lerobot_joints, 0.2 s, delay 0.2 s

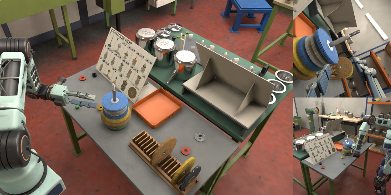R joints -48 70 7 92 -70 99 86, 455 152 201, 48 -88 -7, -13 -15 98, 58. Torso joints 435. Base. Camera -34 -514 1046, 57 40 -71, 61 -79 4
{"j1.pos": -48.2, "j2.pos": 70.1, "j3.pos": 7.1, "j4.pos": 91.8, "j5.pos": -69.5, "j6.pos": 98.8, "j7.pos": 86.4, "grip.pos": 42, "t1.pos": 434.9, "forward.pos": 0.0, "left.pos": 0.0, "turn_left.pos": 0.0}

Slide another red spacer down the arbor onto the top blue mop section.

{"j1.pos": -42.2, "j2.pos": 60.1, "j3.pos": 5.7, "j4.pos": 103.4, "j5.pos": -64.5, "j6.pos": 92.5, "j7.pos": 101.5, "grip.pos": 47, "t1.pos": 434.5, "forward.pos": 0.1, "left.pos": 0.1, "turn_left.pos": 0.0}
